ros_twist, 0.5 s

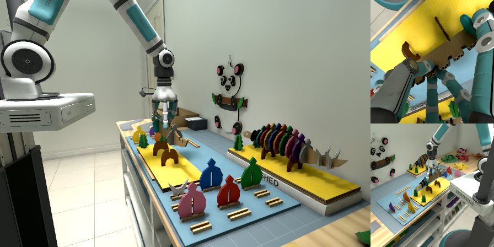R 454 163 189, 0 0 -100, 96 28 0, 2, tips 0 -9 146, 89 -29 145, 6 7 146, -5 7 147, -95 -30 143. Base. Camera 434 -670 371, 12 97 -22, 99 -13 -1

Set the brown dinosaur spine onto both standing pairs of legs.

twist: {linear: {x: -0.003, y: -0.003, z: -0.014}, angular: {x: 0.00, y: 0.00, z: 0.00}}
gripper: {position: 0.010}
thumb: {thumb_x: 0.000, thumb_y: 0.000, thumb_z: 0.000}
index: {index_x: 0.000, index_y: 0.000, index_z: 0.000}
middle: {middle_x: 0.000, middle_y: 0.000, middle_z: 0.000}
ring: {ring_x: 0.000, ring_y: 0.000, ring_z: 0.000}
little: {little_x: 0.000, little_y: 0.000, little_z: 0.000}
cmd_vel: {linear: {x: 0.000, y: 0.000}, angular: {z: 0.000}}
